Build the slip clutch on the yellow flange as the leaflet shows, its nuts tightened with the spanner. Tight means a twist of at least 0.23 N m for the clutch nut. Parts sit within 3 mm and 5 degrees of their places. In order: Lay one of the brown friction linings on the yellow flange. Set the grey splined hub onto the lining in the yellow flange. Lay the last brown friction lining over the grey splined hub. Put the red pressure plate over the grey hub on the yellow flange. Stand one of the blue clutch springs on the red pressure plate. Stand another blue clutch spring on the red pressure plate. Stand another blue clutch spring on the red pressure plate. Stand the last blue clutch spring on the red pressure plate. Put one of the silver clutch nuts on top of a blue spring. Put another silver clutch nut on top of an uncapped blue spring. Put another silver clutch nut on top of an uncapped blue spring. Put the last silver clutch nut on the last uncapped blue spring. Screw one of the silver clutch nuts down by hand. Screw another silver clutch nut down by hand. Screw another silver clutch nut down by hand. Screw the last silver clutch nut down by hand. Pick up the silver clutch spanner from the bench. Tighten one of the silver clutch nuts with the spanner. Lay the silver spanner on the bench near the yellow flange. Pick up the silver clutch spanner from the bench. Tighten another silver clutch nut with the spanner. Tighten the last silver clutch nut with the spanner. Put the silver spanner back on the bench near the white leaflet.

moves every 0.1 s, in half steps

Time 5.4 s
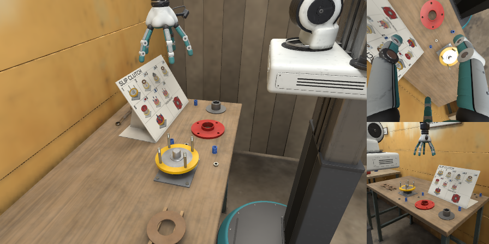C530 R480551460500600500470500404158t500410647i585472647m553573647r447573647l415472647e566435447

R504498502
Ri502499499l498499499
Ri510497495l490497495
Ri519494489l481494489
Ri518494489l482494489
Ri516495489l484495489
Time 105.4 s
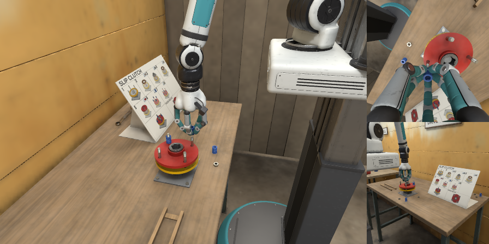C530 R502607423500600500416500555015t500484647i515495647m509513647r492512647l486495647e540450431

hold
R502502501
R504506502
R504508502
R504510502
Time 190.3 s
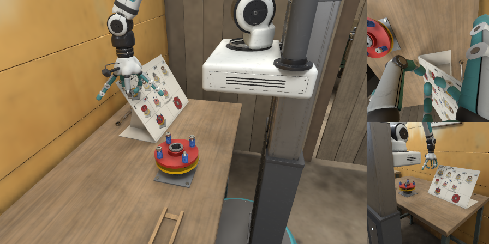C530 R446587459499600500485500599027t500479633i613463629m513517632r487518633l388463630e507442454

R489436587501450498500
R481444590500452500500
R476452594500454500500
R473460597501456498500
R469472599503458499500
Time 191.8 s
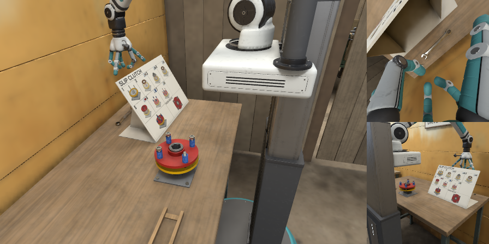C530 R423588534501600499408501540027t500479633i613463629m513517632r487518633l388463630e492466489

R493582567501488503500
R499586561502490501500
R503590554502490501500
R506592549504492502500
R509590541504494502500
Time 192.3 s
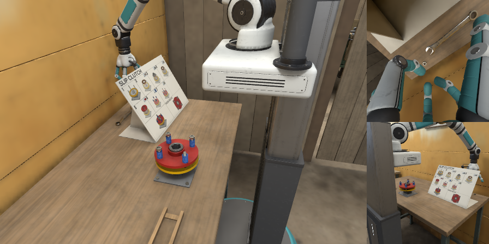C530 R422612551501600499405501530027t500479633i613463629m513517632r487518633l388463630e486487501

R513580534502496501500
R513570527501496503500
R512556520
R511542513502498501500
R506522506
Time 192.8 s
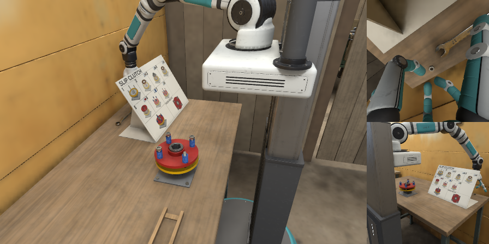C530 R425630558500600500404500527027t500479633i613463629m513517632r487518633l388463630e485503507

R502506501500500500500
hold
hold
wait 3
R502498496
hold
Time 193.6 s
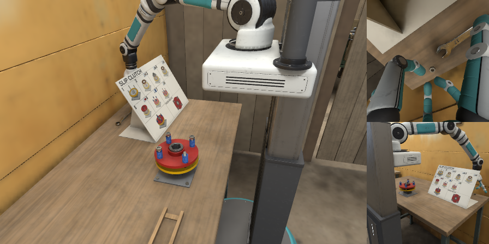C530 R425631558500600500404500527027t500479633i613463629m513517632r487518633l388463630e485504507

hold
R501498498
hold
R501502498t500504500m498497500r502497500
R498512499t500505500m497496500r503496500
R495522502501500503500t500505500r503496500
R491528504500500504500t500505500m497496500r503496500
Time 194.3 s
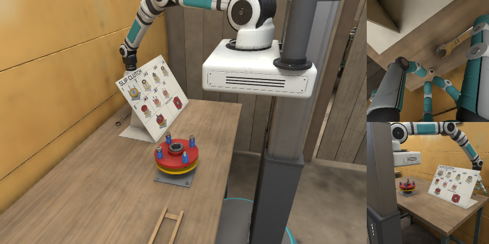C530 R424634558500600500404500527019t500483633i613463629m511514633r489515633l388463630e484506507

R488530505499500506500t500502499m499499499r501498499
R484530505499500506500t500507495i496501503m496495496r504495496l503501503
R484528505500500504500t500501500i500501500m499498500r502498500l499500499
R489524503500500504500t500503499i499501501m498498499r502497499l501500501
R494518503t500498503i502499498m501501502r499501502l498500498
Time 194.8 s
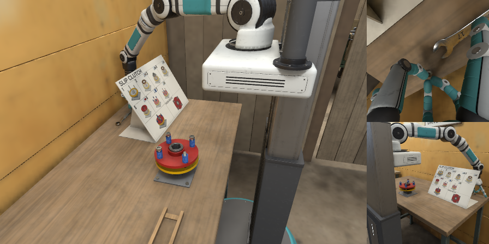C530 R419642560495600499404496527009t500488631i611464630m508511631r492511632l388464630e484517508

R497514501501500503500m500500501r500500501
R501510498l499500499
R501508498t500499500
Ri501500500
R504502497
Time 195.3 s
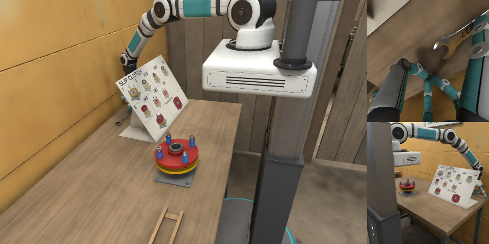C530 R419645560494600499404495527010t500487632i613463629m508511632r492510632l387464629e484520508

Rt500499501
R509502496
R512502495499500497500r499501501
R517502493497500496500t500498502
R517500493497500496500t500499501
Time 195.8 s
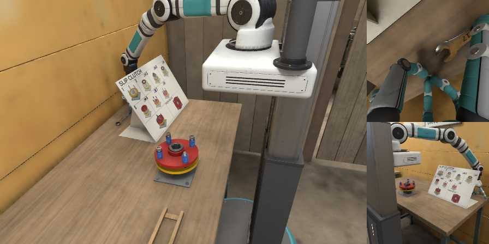C530 R421645560496600498404496527011t500486633i613463629m508511632r493510632l387464629e484519508

R520500493498500495500m500501501r499501501
R520502493t500501500
R517502493499500497500
R516502495499500497500r499501502
R513502498499500497500
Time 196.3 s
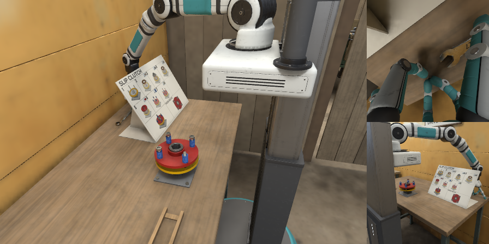C530 R424645559498600498404499527010t500487633i613463629m507511632r492511632l387464629e484516508

R508502498
R506502497r498502502
hold
Rm501500501
hold
R504498497t500497500m503503501r496504502
R501492498t500493500m506507501r494508502
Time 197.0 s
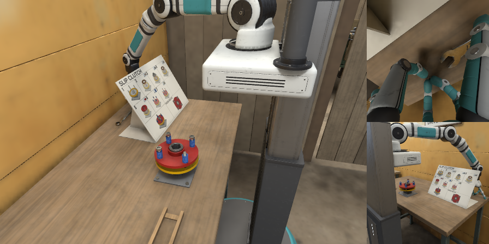C530 R425645558499600498404499527012t500486633i613463629m508511633r492512633l387464629e484516508

R498490499t500492499m506508500r493509501
R495490502501496498500m503505500r496506500
R492492502503494499500t500497500m501502500r499501499
R489496503503492499500r501499499
R489500503503492499500
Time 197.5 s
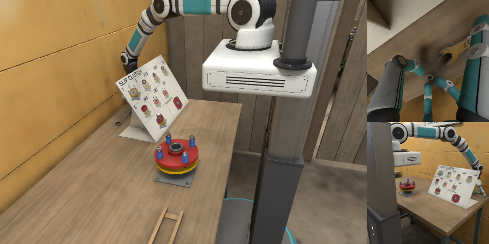C530 R423643559500600499403500523029t500478633i613463629m513518633r486519633l387464629e484517508

R492504502503494499500
R495506502502496501500r501499500
R498508499
R503508499
R503508499500500500500
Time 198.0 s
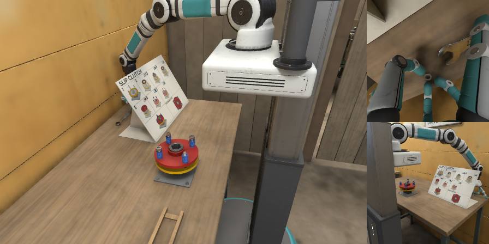C530 R421646560500600500402500520028t500478633i613463629m513518633r487518633l387464629e483520507

R503506499
R501504498
hold
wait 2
Rm500499500
Rt500504500m498497500r502497500
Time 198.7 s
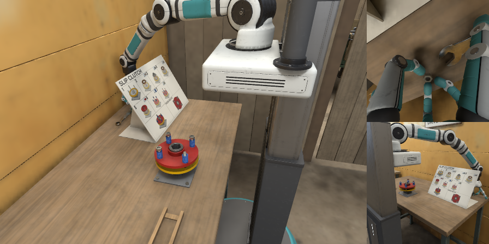C530 R421647560500600500402500520027t500478633i613463629m513517633r487517633l387464629e483522507

Rt500505500m497496500r503496500
R503500499t500505500m497496500r503496500
Rt500505500m497496500r503496500
Rt500505500m497496500r503496500
Rt500501500m497496500r500499500
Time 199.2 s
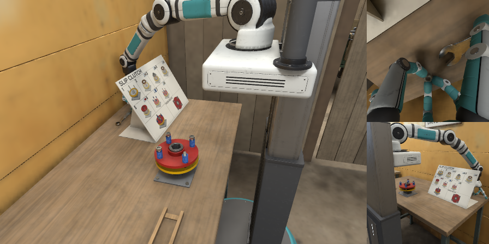C530 R421647560500600500402500520015t500485633i613463629m509513633r491513633l387464629e483522507

Rt500501498i499500501m499499498r501499498l501500501
Rt500502497i496501504m499498497r502498497l505501504
Ri494502505l506502505
R503496499i494502505m499499499r501498499l506502505
R501492498i495502504l506502505
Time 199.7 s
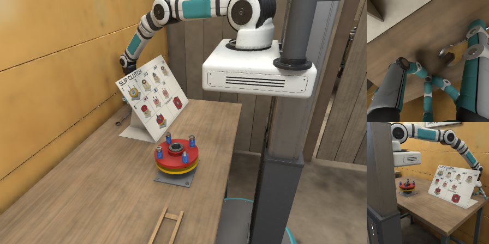C530 R421647560500600500402500520015t500484632i607465634m509512632r491513632l392465633e483522507

R501486498i494502505l506502504
R501482498i494502505l506502504
R503476499t500502499i495502504l506502504
R504468497i498501501
R502458496500504500500
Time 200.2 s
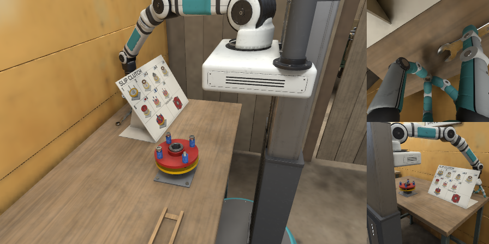C530 R421641559500600500402500520015t500484632i601467639m509513632r491513632l401468639e483516507

R500444491500508500500i499500500l502501502
R501428485500512500500i497501502
R502414479500512500500
R504406472498512499500
R503400465498512499500
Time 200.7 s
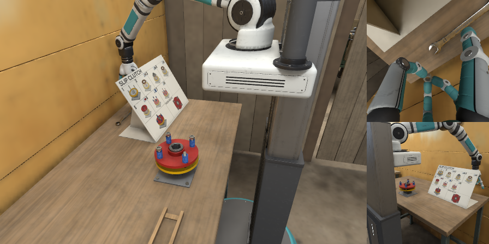C530 R421619554500600500405500530015t500484632i598468641m509513632r491513632l402469641e484496504

R503400461500510500500
R504402454501508498500
R508406447499506497500
R511410442498506499500
R513414439
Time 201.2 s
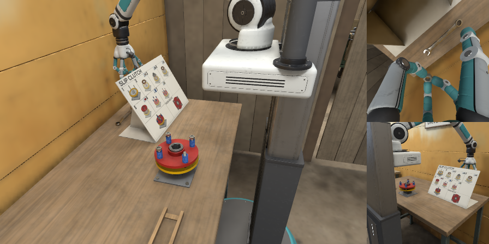C530 R423594541500600501407499537015t500484632i598468641m509513632r491513632l402469641e490472494

R517418434498502499500
R519424426
R523434419
R526442414498498499500
R531452410498496499500
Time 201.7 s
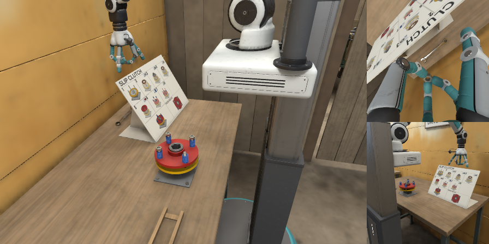C530 R429576519500600500407500537015t500484632i598468641m509513632r491513632l402469641e499454480

R534464407498494499500
R537478406500494500500
R539488403500494500500
R539500403498492499500
R539510403498492499500
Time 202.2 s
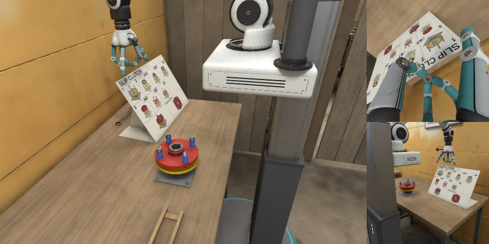C530 R439573493500600501405500531015t500484632i598468641m509513632r491513632l402469641e510442467

R538520405498492499500
R537528406498494499500
R535538410498494499500
R533544413497494501500
R530550414499494502500
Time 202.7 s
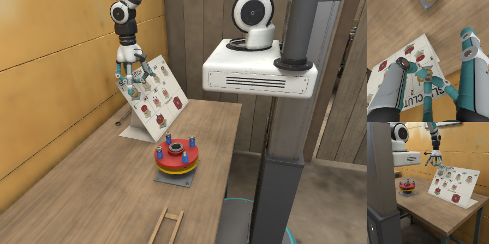C530 R448583468500600500403500525015t500484632i598468641m509513632r491513632l402469641e511440458

R528554415500494500500
R522558417498494499500
R516560420
R509558428497498501500
R504552438499498502500
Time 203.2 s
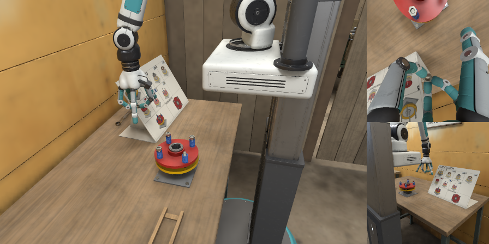C530 R452599446501600500402500521015t500484632i598468641m509513632r491513632l402469641e501446449

R502544451499498502500
R498534462
R499520477
R500508491
hold
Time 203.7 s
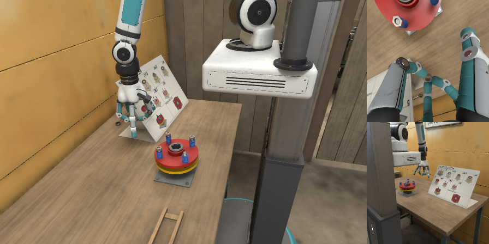C530 R452606438500600500402500521015t500484632i598468641m509513632r491513632l402469641e495451443

hold
hold
hold
R504498502m500498499r502498498
R504498505
hold
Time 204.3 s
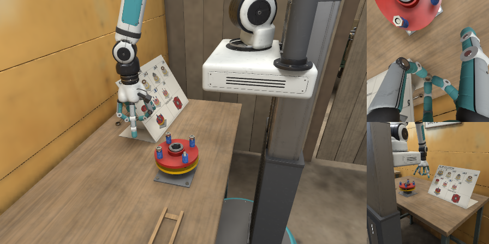C530 R452606439500600500402500521015t500484632i598468641m510512632r491513632l402469641e495451444

hold
hold
B496498500
B486494500
B471488500
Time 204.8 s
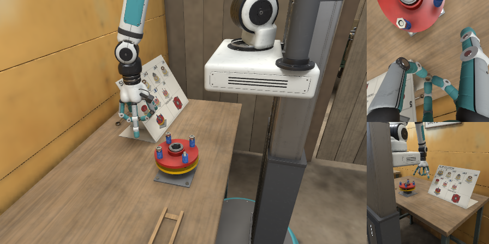C530 R455606439500600500402500521015t500484632i598468641m510512632r491513632l402469641e498451444

B459483500
B452480500
B451479500
B455481500
B465486500
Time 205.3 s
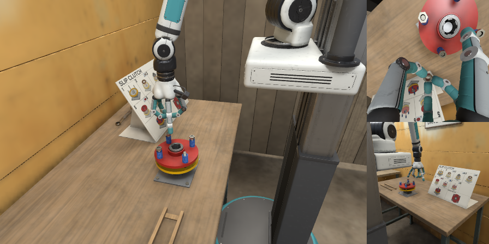C530 R484605442500600500402500521015t500484632i598468641m510512632r491513632l402469641e524451447

B479492500
hold
hold
hold
hold
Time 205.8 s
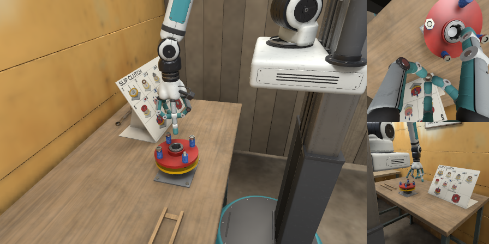C530 R486606442500600500402500521015t500484632i598468641m510512632r491513632l402469641e529451447

Rm498499499r500498499
hold
hold
hold
R505498487
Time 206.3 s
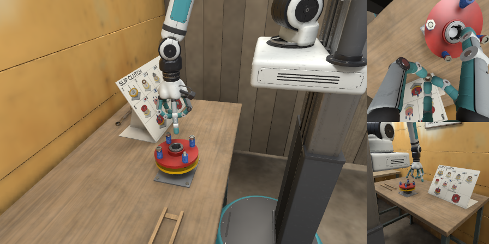C530 R486606442500600500402500521015t500484632i598468641m509513632r490512632l402469641e529451447

R509498471
R512500457
R514502444
R518504428
R521504416
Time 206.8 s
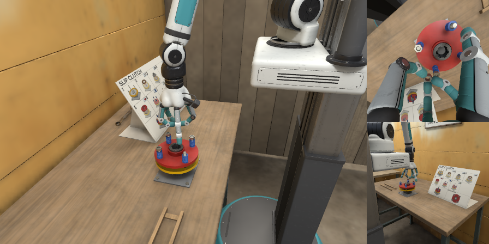C530 R490607426500600500402500521015t500484632i598468641m509513632r490512632l402469641e530451439

R522506412
R522508414
R517510423
R516512433
R514516453
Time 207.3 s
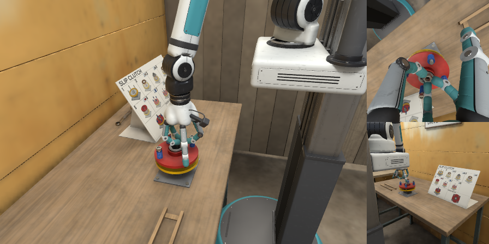C530 R494610405500600501402500521015t500484632i598468641m509513632r490512632l402469641e532454426

R510516469
R505510487
hold
hold
hold
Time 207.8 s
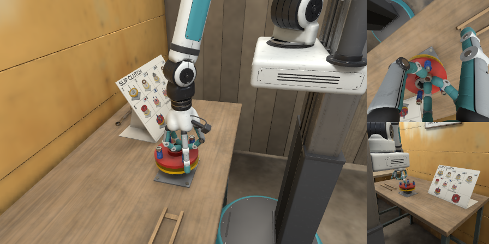C530 R495612402500600500402500521015t500484632i598468641m509513632r490512632l402469641e531456423

R506508497
R507516495
R505516496
R503512499
R502510501
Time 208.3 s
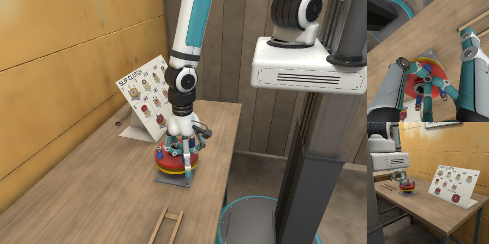C530 R496616401500600500402500521015t500484632i598468641m509513632r490512632l402469641e529458421

R504510502500508500500
R504506502500540500500
R502500501500574500500
R502498501500590500500
R504498502500592500500m500499499
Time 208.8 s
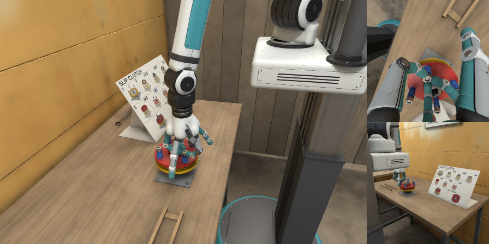C530 R496617401500600500428500569015t500485632i598468641m509512632r491513632l402469641e528460420

R504498502500592500500r501497499
R504498502499592502500
R504498502499592502500
R504498500500592500500
R504498500500594500500m499499500
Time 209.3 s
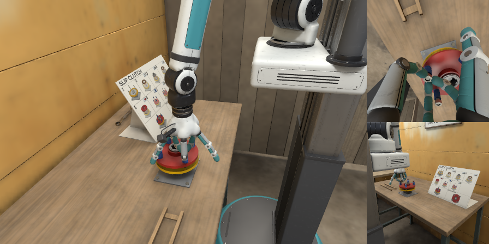C530 R496617401500600500507500600015t500485632i598468641m510512632r492514632l402469641e528460420

R504498500500586500500t500502499
R504498500500554500500
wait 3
Rt500501499m499500499r500498499
Rt500499500m499500500r500499500
Rm500501500r500501500
Rt500499500m501501500r499501500
R502498501t500499500m501501500
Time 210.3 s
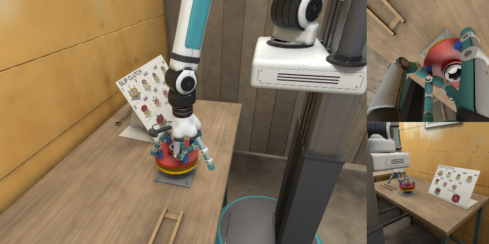C530 R496617401500600500539500592017t500484632i598468641m511513633r492515633l402469641e528460420

Rt500498500m501501500r498501500
Rt500495500m503504500r496504500
Rt500496500
Rt500497500i505498497m502503500r498502500l495498497
Ri510497493m500502500r499500500l490497493
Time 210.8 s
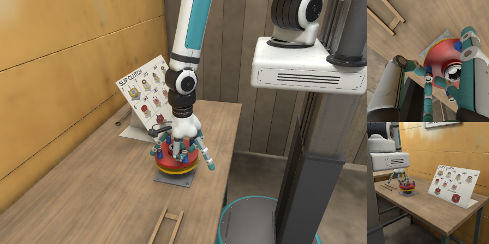C530 R496617401500600500538500592027t500479632i601467639m514517633r488518633l399468639e528460420

Rt500499500i511497492l489496492
Rl492497493
Ri506498494l494498494
hold
Ri503499497l497499497
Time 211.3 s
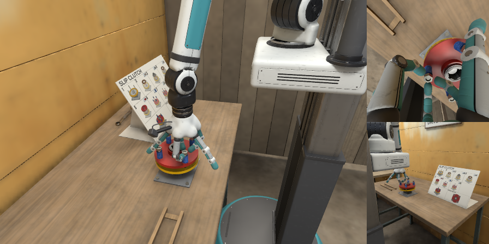C530 R496617401500600500538500592027t500479632i609465633m513517633r488518633l389464630e528460420

R502490501
R502476501
R513474498
R532486492i504499496
R533496490
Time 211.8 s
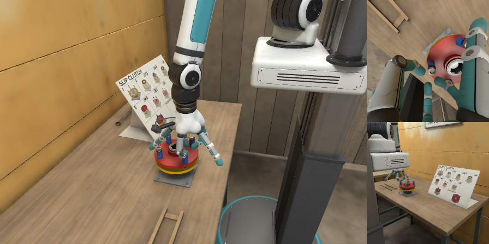C530 R499613400500600500538500592027t500479632i610465632m513517633r488518633l388464629e532456421

hold
R504498500i504498496
Ri502499497
R503498504i503499497
Rt500497503i501500499m501502502r498502502l501500501
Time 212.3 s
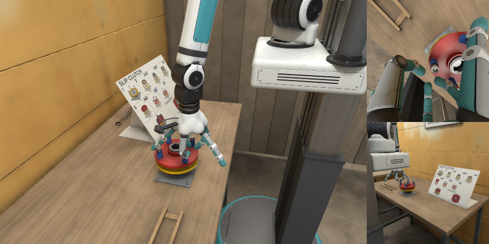C530 R501613400500600500538500592027t500479632i611464631m513517633r488518633l388464629e533456420

Rt500483512i495501504m510514511r490514511l507502506
Rt500461516i485505510m524534517r475534517l517505512
Rt500444512i478507513m532544513r468544513l523508515
Rt500449503i481506510m529540504r471540504l521507512
Rt500467498m520528497r480527497
